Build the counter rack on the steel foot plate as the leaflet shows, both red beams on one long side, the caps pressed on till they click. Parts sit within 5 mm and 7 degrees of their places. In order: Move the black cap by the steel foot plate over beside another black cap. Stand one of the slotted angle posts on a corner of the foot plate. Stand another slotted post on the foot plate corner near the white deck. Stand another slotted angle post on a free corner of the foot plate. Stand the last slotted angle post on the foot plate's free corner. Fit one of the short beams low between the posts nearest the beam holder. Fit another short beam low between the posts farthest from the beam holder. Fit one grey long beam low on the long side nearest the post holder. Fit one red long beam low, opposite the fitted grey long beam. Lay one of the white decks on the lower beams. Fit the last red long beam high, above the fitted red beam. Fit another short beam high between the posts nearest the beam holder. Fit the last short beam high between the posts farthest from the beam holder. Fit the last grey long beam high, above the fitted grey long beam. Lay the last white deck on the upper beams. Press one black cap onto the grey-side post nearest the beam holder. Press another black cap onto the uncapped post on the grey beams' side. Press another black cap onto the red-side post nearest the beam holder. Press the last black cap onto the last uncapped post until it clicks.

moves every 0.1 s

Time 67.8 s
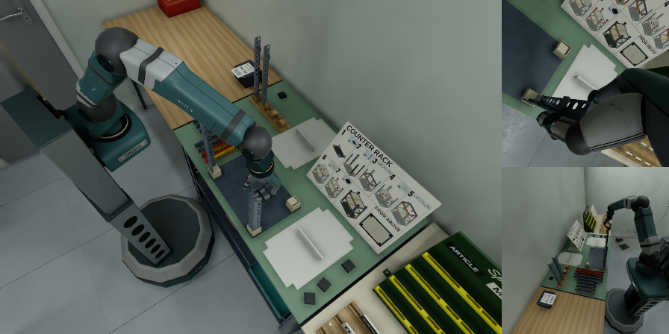C557 R503688343460586468583548527000t557527615i521541614m505541612e427598387

Ri499500497
Ri499497497
Ri500496499
Ri500497502
Ri499496501
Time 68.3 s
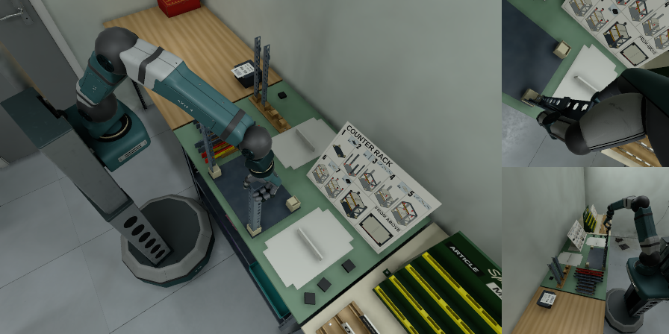C557 R503688343461586468583548527000t557527615i520539613m505541612e427597387

R500498500i500500502
R500492500i500501501
R500485501i500503501
R499477502i500504500
R500474504500501500500i500502499
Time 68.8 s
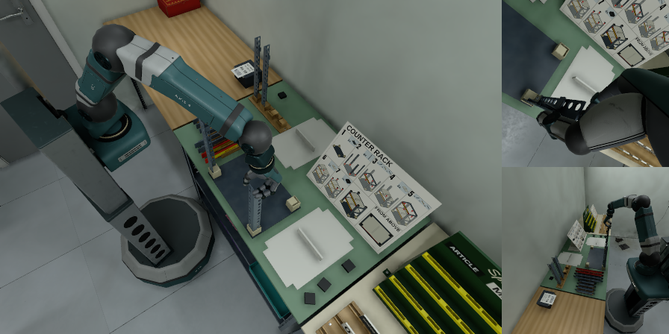C557 R503682344461586467583548527000t557527615i520540614m505541612e425596388

R501480509501503500500t500497501i500500499
R502487518502505500500t499494503
R502493533503509500500t499492503i500499500
R503494546504513500500t499493503
R503496557505516500500
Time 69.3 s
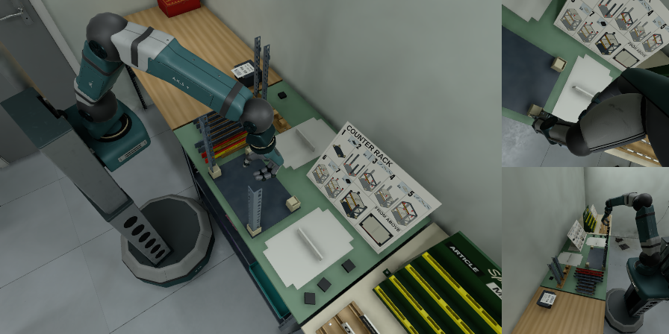C557 R503675357457587477586547519006t557520618i520540614m505541612e423592393

R504497563506517501500t499497501i500499500
R505498566506518501500
R505498567506518501500
R504499566505519501500
R504499566505519502500
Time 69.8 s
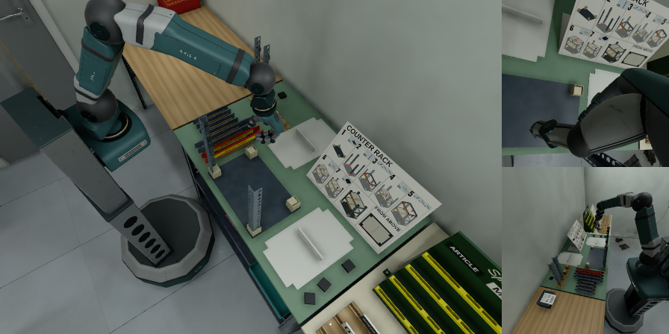C557 R504674391452588500588548495008t556517619i520539614m505541612e420589404

R504500566505518502500
R504500567504518502500
R504500567504519502500
R504501567504519502500
R504501566503519503500
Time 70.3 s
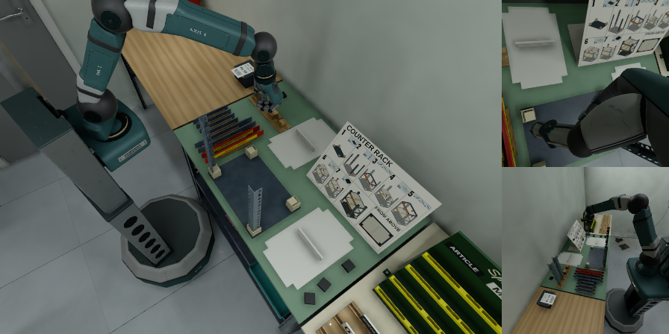C557 R506674427453585523580552471008t556517619i520539614m505541612e421589415

R503501566503519503500
R503500567502519502500
R502500566502519502500
R503500567501519503500
R503501566501518503500
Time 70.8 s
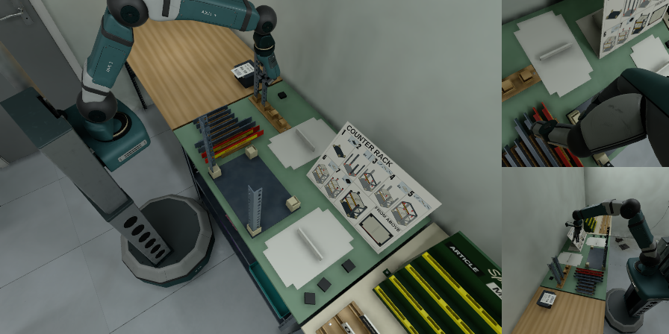C557 R507674462459581541563558448008t556517619i520539614m505541612e425593427

R503501566501518502500
R503500566500517502500
R502500566500516502500
R503502565500515502500
R503503559500513501500
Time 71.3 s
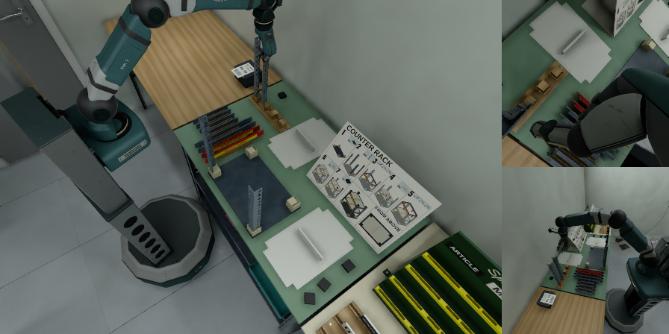C557 R508674497470580552542560432008t556517619i520539614m505541612e432605443

R503503549500511501500
R502502533500507501500
R502502520500504500500
hold
R500500502
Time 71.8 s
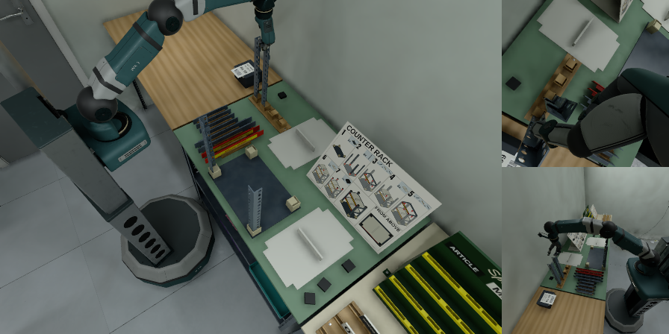C557 R509676514475580555533560427008t556517619i520539614m505541612e436616453

R500499500500500500500
hold
hold
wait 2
R500500499
R500500499
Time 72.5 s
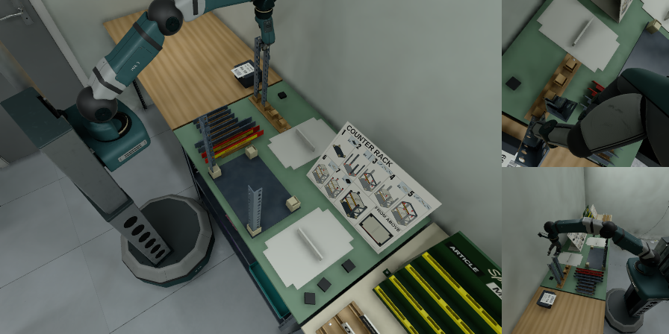C557 R509676514475580555533560427008t556517619i520539614m505541612e436616453

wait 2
Rt497502501
Rt497518501
Rt495530497
Rt496531495
Rt496523494
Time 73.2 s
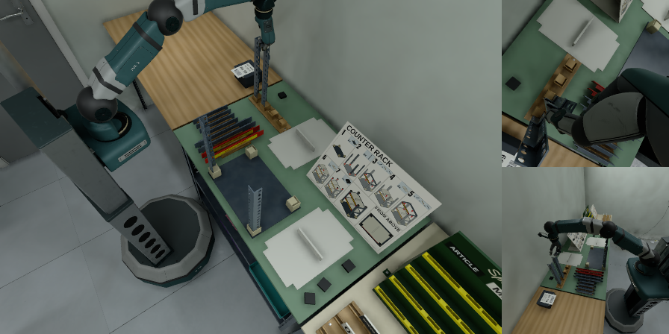C557 R509676513475580555533560427000t551542617i520539614m505541612e436616453

hold
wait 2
Rt500501500
hold
hold
R500503499
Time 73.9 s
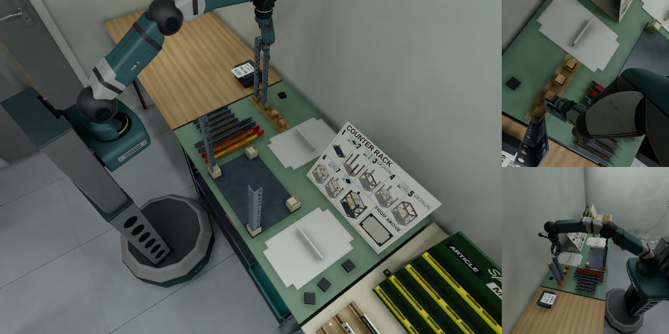C557 R509676513475580555533560427000t549555614i520539614m505541612e436616453

R499508499
R499514500
R499518500
R500521500
R500520500
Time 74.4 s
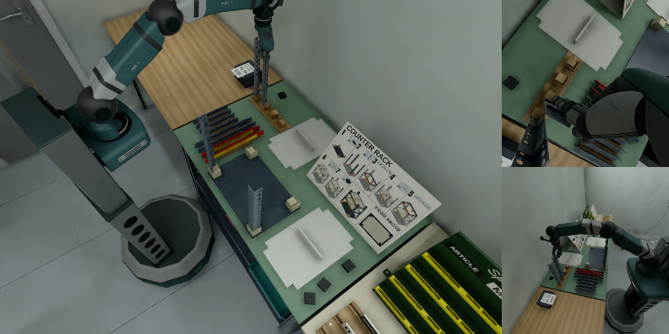C557 R509684513475580555533560427000t549555614i520539614m505541612e436616453

R500516500
R500511500
R500506500
hold
hold
hold
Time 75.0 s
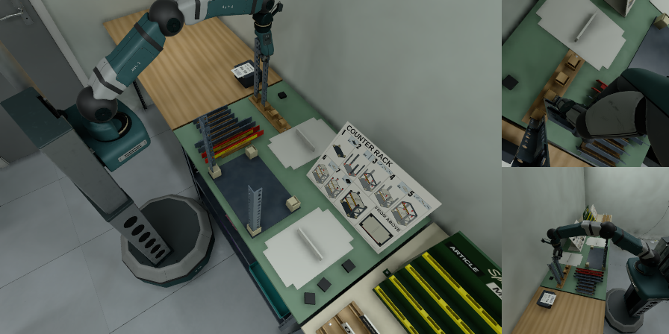C557 R509688513475580555533560427000t549555614i520539614m505541612e436617453

Rt481506500
Rt480506500
Rt481506499
Rt481508496
Rt477509495
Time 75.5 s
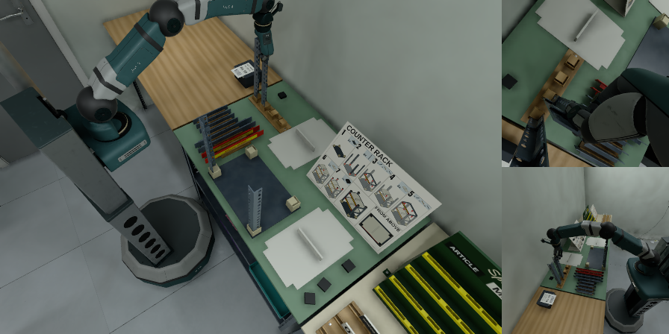C557 R508688513474580554533560427000t538558614i520541614m505541612e437617454

Rt474509496i500498499
Rt474509497i500497499
hold
Rt480508497
hold
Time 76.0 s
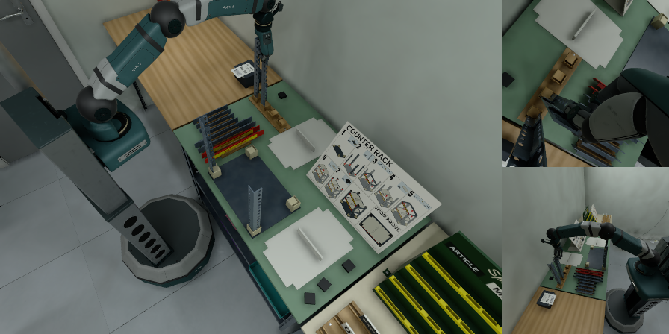C557 R508688513472580553532560427000t538557615i520541615m505541612e437618454

hold
R502498501
R502494501
R503487502
R502479501
R502474500
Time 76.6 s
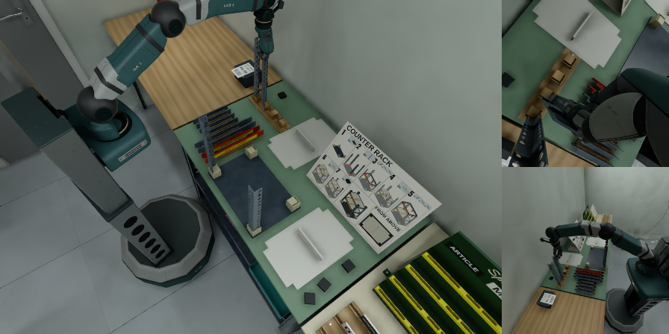C557 R508684513473580553532560426000t538557615i520541615m505541612e437618454

R502472500
R504474497502497497500
R506478492502493497500
R508483481502486497500
R510487472502480498500
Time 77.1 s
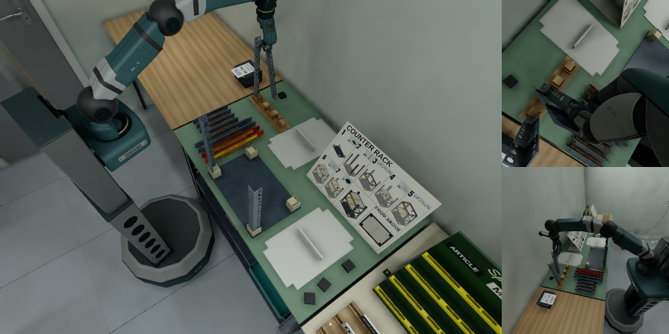C557 R510673509469580551540560431000t537557615i521542616m505541612e437615451

R515489464501475498500
R516493458501471498500
R517494456501468497500
R516495455500467497500
R516496456500467497500
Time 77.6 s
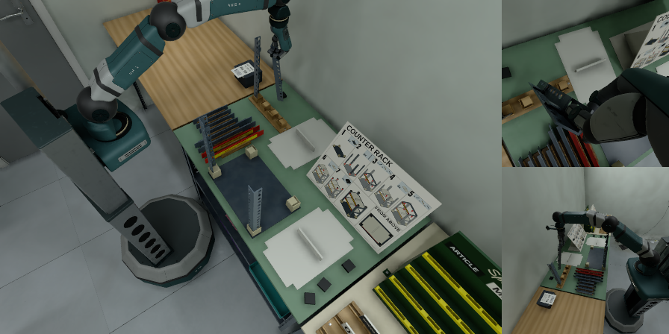C557 R517670487449581530571559462000t537558615i521543616m505541612e441613442

R516497456500467497500
R515497456499467497500
R515497456499467497500
R514497457498467497500
R514498457498467497500
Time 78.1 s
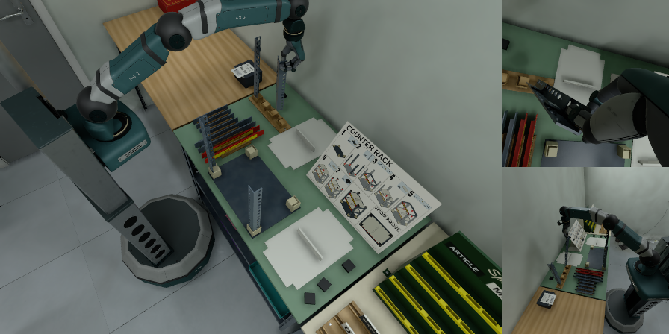C557 R526669463445584496583555508000t537557615i521543616m505541612e446616433

R514497457498467497500
R513497456497467497500
R512497456497467497500
R512497457497467497500
R512496457496467497500
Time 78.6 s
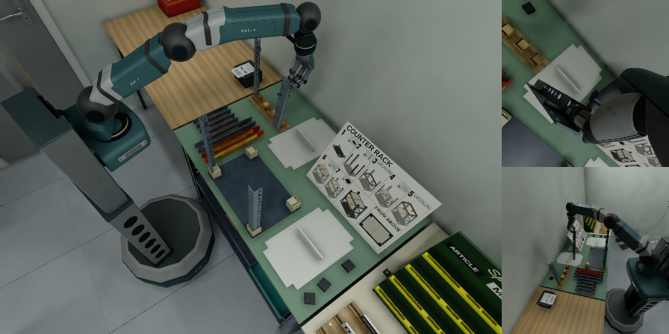C557 R534668439463585463567552552000t537557615i521543616m505541612e449618425

R511497456496468497500
R510497456495467497500
R509497456495467497500
R509497455495467498500
R510498455494468498500
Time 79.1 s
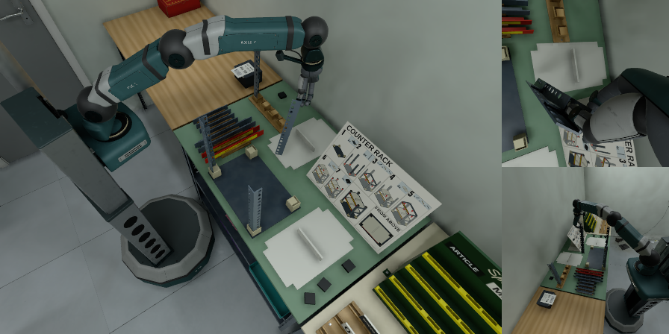C557 R542667414496582443531555577000t537557615i521543616m505541612e450617416

R510499454494468497500
R509500455493468497500
R507500457493470498500
R507502461494473499500
R506505470495480499500
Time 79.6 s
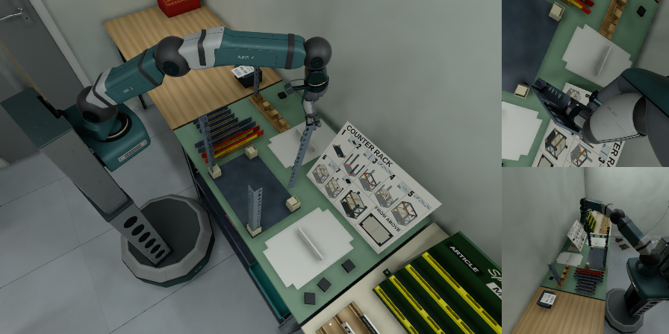C557 R548667392532574441490564576000t537557615i521543616m505541612e449617407

R503508480497486499500
R501507489498492499500
R500505495499496500500
R499503498
hold
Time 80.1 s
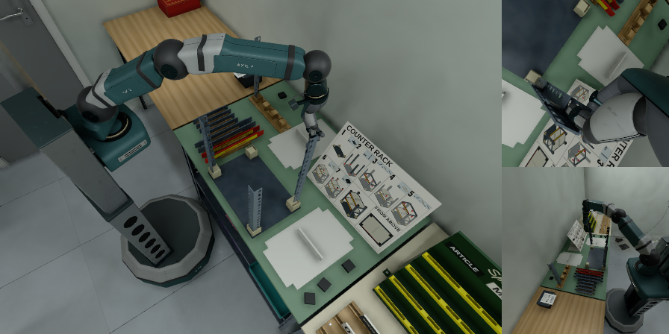C557 R550671386541572444480567571000t537558615i521543617m505541612e449616405

hold
hold
hold
R500499500500500501500
R500500500
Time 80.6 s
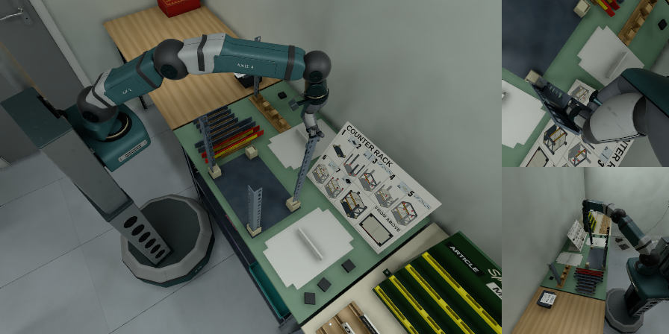C557 R550671386541572444480567571000t537558615i521543617m505541612e449617405

R500503499
R501504499
R501504499500499500500
R501504499
R500502500
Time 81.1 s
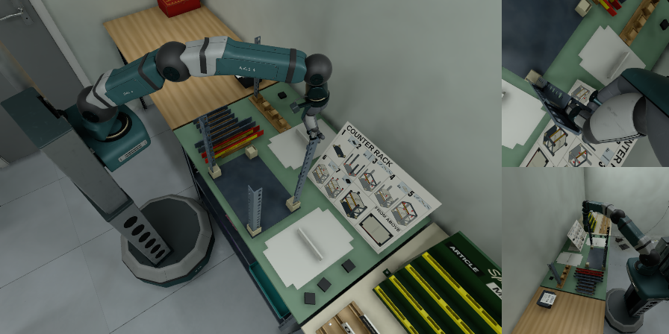C557 R551674386541572444480567571000t537558615i521543617m505541612e450618405

R500501500
hold
hold
hold
hold
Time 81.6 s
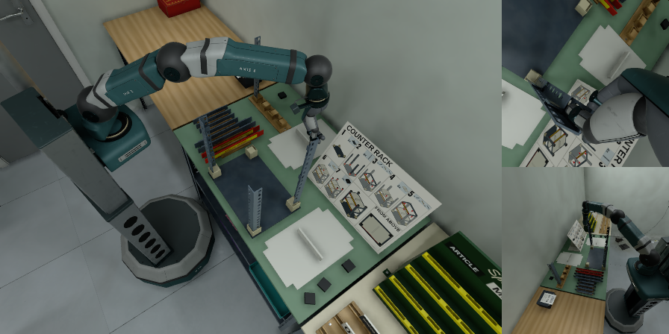C557 R551674386541572444480567571000t537558615i521543617m505541612e450618405

hold
R498499499
hold
hold
hold
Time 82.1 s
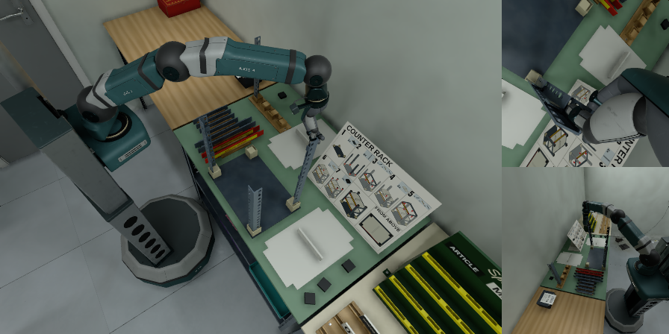C557 R551674386541572444480567571000t537558615i521543617m505541612e450618405

hold
R500500500
R500501500
R500503500
R500504500
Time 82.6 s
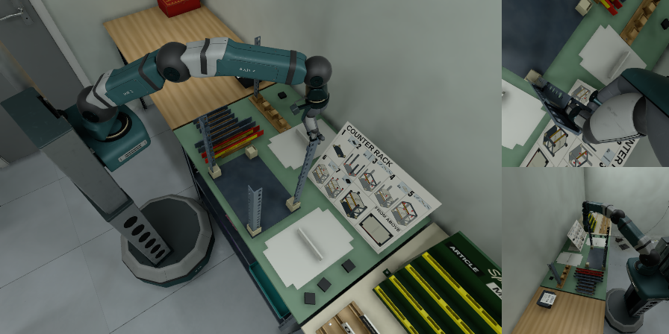C557 R551675386541572444480567571000t537558615i521543617m505541612e450618405

R500505500
R499505500
R499503500
R499501500500499500500
hold
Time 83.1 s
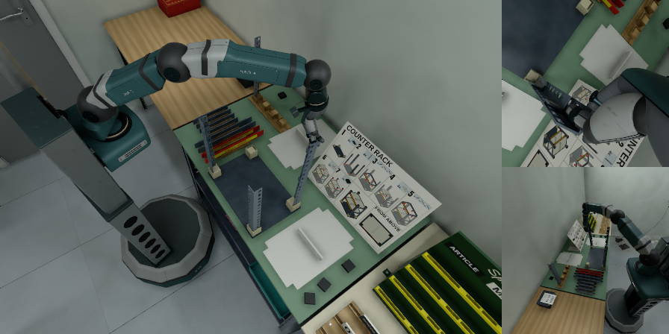C557 R551678386542572444479567571000t537558615i521543617m505541612e450618405

hold
hold
R497499494
R494500488
R492500482499500501500
R491501480
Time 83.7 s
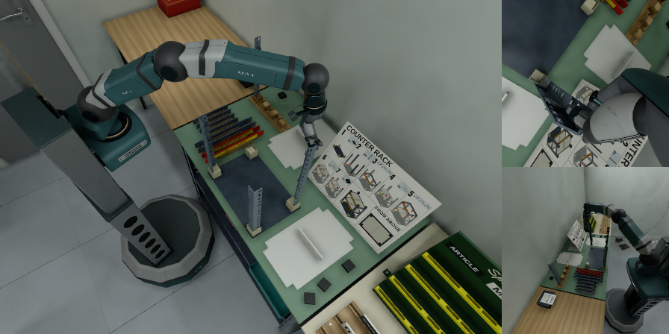C557 R550678382542571444479568571000t537558615i521543617m505541612e449617403

R493506484
R495511489499500501500
R497514494
R498515495
R498514496
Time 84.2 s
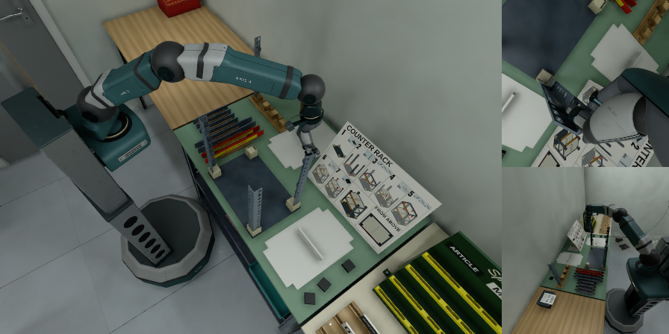C557 R548684378542571443479568570000t537558615i521543617m505541612e448616402

R497512496
R498507496
hold
hold
Rt509494501i500498499
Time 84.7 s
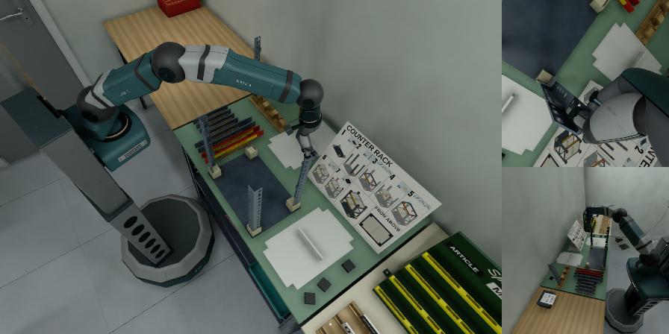C557 R548687378542571443479568570000t537557615i521543617m505541612e449616402

Rt515490501
Rt516488502
Rt513491501
R500500498500500500500t511502496
Rt506510492
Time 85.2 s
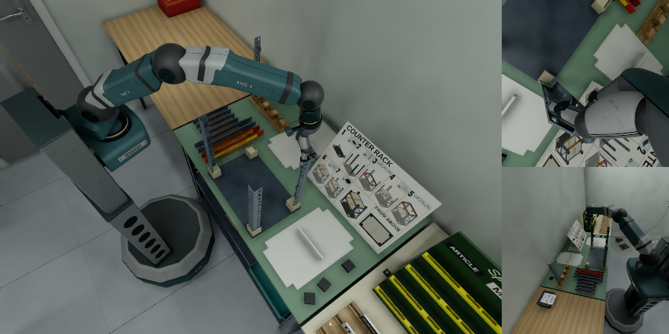C557 R548687377541571443479568570000t558548615i521541616m505541612e449617401

Rt502513492i500499500
Rt494509497
Rt492504500
hold
Rt496500501
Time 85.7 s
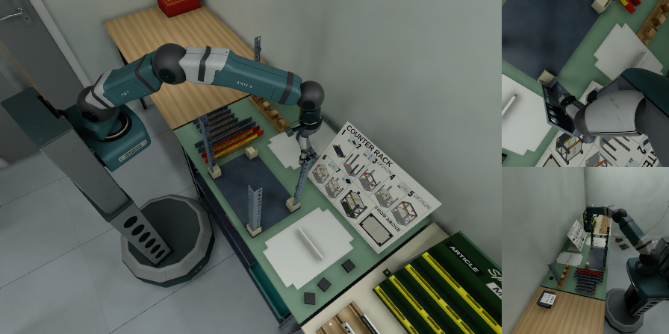C557 R548687377541571443479568570000t552559610i521540616m505541612e449617401

hold
Ri499499499
hold
hold
R500500500
hold
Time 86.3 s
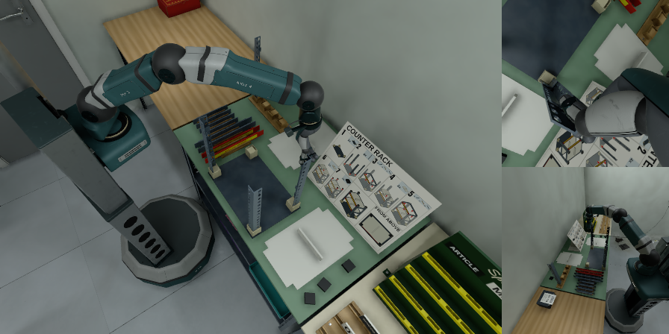C557 R548687377541571443479568570000t551558611i520539615m505541612e449617401

R500497500
R500490500
R500482501
R499475502
R498474506500499500500
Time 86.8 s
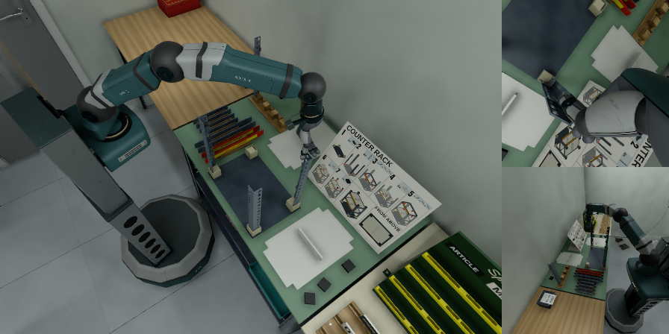C557 R548679378541571443479568570000t551558611i520539615m505541612e448615402

R496481514500496500500
R493490526499492501500
R489493542499488501500
R485494555499485501500
R482495563499483502500
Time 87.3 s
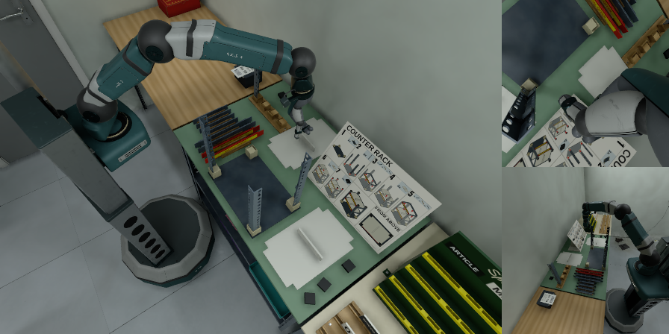C557 R542674398551571451465569563000t551558611i520539615m505541612e442606409

R481496567499482502500
R482497568499481502500
R482498568499481502500
R482498569499481502500
R483498568499481501500
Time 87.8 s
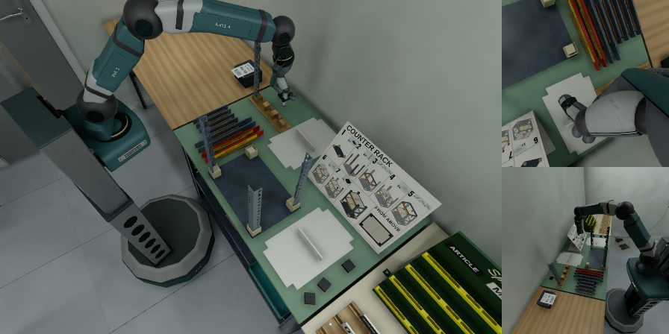C557 R532672433563572469444569546000t551558611i520539615m505541612e433598421

R483499568499481501500
R482499568499481502500
R482499568498481502500
R483499568499481501500
R483499568499481501500
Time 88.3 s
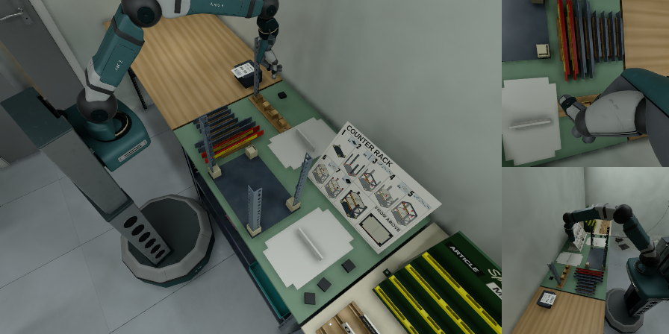C557 R523672469568573490430568522000t551558611i520539615m505541612e429598434

R482499568499481501500
R483499567499481501500
R484499568499480501500
R485499568499480500500
R485500567499481500500
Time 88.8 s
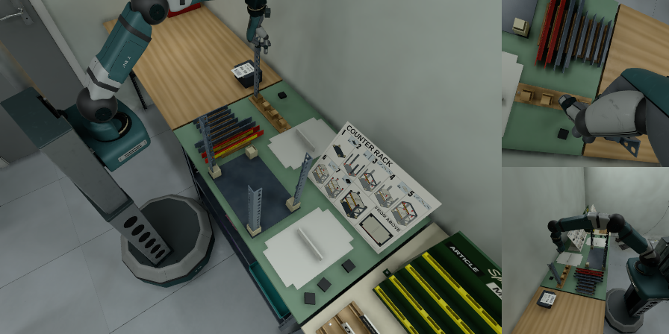C557 R514671505567574512426568495000t551558611i520539615m505541612e429605449

R485501567499481500500
R486504565499481500500
R488507558499482499500
R490509547500485499500
R493507531500489499500
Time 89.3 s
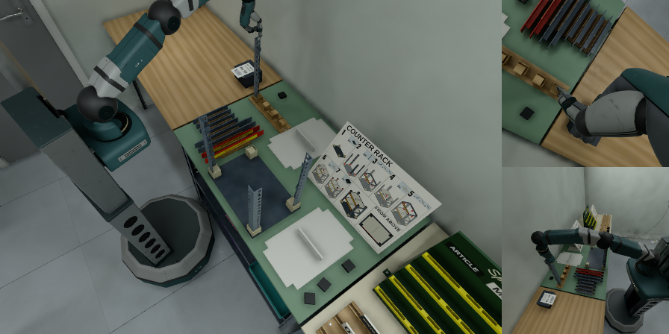C557 R506674535560574530432567471000t551558611i520539615m505541612e431624466

R496505517500494499500
R499502507
hold
hold
hold
hold
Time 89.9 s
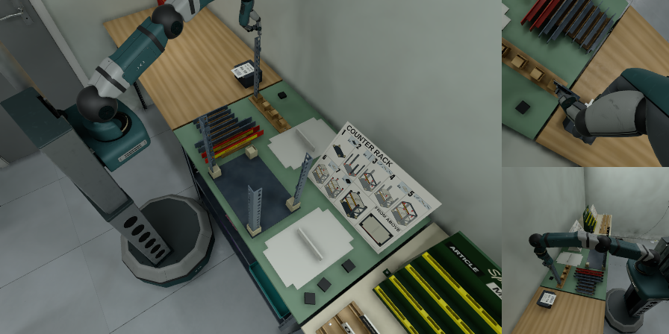C557 R506675538559574533433568469000t551558611i520539615m505541612e431629469

hold
R501500500
hold
R501500500
hold
R500500500
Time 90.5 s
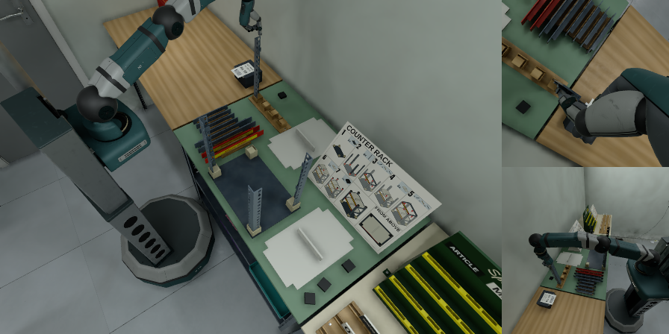C557 R506675538559573533433568469000t551558611i520539615m505541612e432630469

hold
R500503500
R500507500
R500513500
R500517500
R500520500
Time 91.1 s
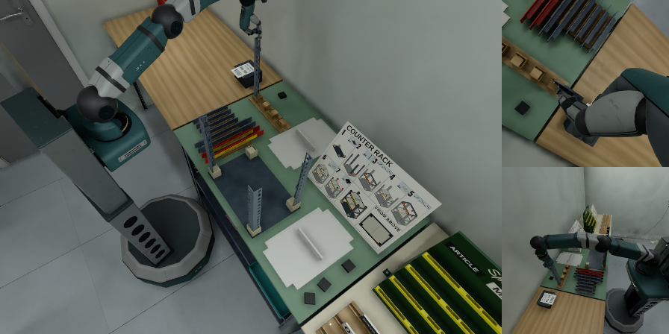C557 R506680539559573533433568469000t551558611i520539615m505541612e431629469

R499521500
R499517500
R500512500
R500506500
hold
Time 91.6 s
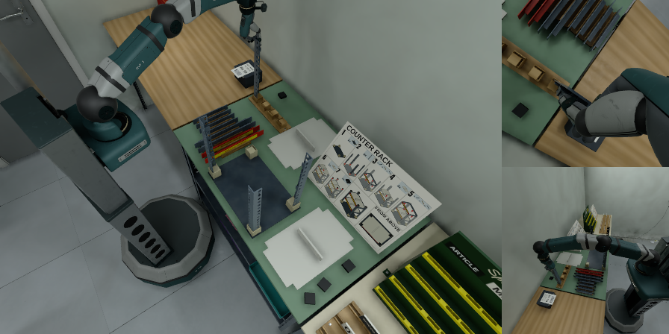C557 R506688539559574533433568469000t551558611i520539615m505541612e431628469

R500500500
hold
Rt491503500
Rt480503502
Rt482502503
Rt483501502
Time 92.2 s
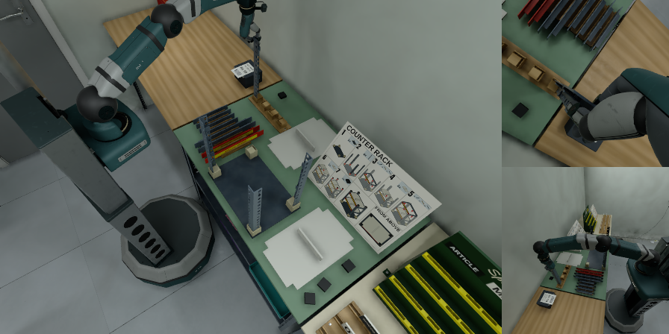C557 R506688539559573533433568469000t537560613i519540615m505541612e431628469

Rt482501501
Rt476500502
Rt471499502
Rt471499502
Rt471498501
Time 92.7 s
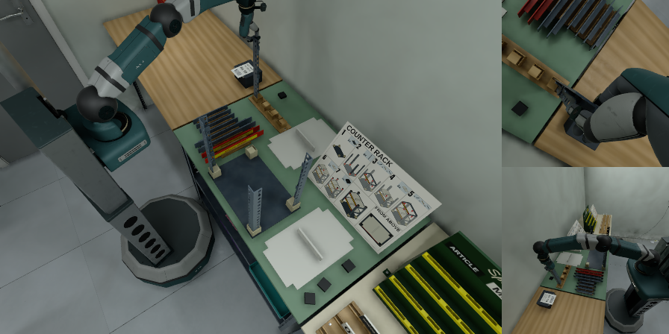C557 R505687539560573533434568469000t534559615i519543617m505542612e431628469

hold
R502502497499500501500
hold
hold
R502499496
R502495496
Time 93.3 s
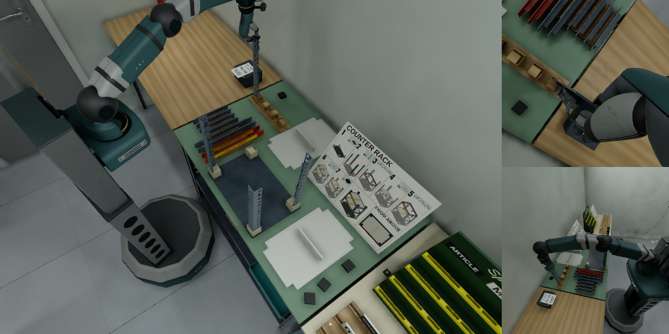C557 R505687540559573534434568469000t534559615i519543617m505542612e431628469

R502489496
R502481496
R501474496
R500474494499501501500
R501474492499502501500
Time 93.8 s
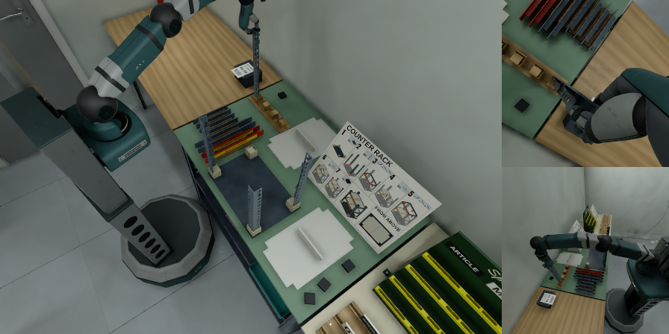C557 R505677539560573533433568470000t531559616i518546619m505542612e431628469

R502473488499504501500
R500474480500508501500
R499477470501513500500
R498482457502519500500
R498486448503524500500
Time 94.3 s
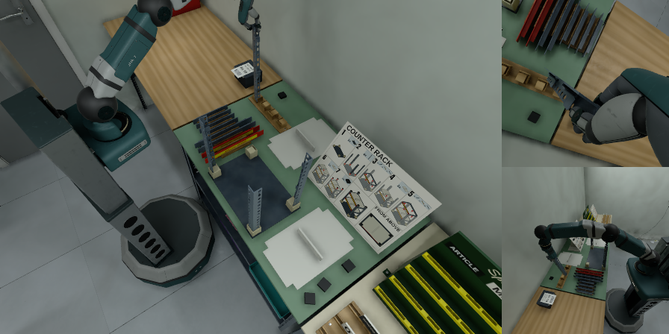C557 R506666524566572521428569488000t531559616i518547619m505542612e428613461

R499493442503527501500
R500498440503529502500
R500501438503531502500
R501501439503531502500
R501500439503531501500
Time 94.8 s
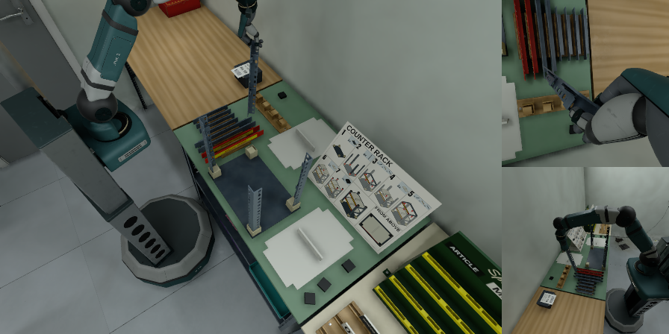C557 R507666491567573488433567531000t531558616i518547619m505542612e421596443

R501500439503530501500
R501500439503530501500
R502500439504530501500
R503500441504530500500
R503500445503528500500
